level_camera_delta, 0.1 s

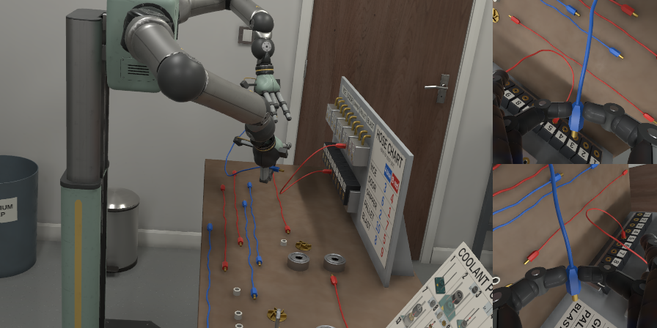R 131 623 1691, 23 71 66, 25 -70 67, 8, tips 0 -16 128, 23 78 145, 0 9 129, -23 85 143. L 124 569 2004, 16 94 -30, -47 34 82, 8, tips 0 16 128, 23 -78 145, 0 -9 129, -23 -88 140. Base. Camera 818, 3 34 94, 100 -9 0

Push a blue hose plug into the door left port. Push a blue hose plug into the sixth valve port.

R533519524511487496492t500517488i500500500m500478487r500503498 L528489514506520500492t500484489i500500500m500522487r500500500 B500500500
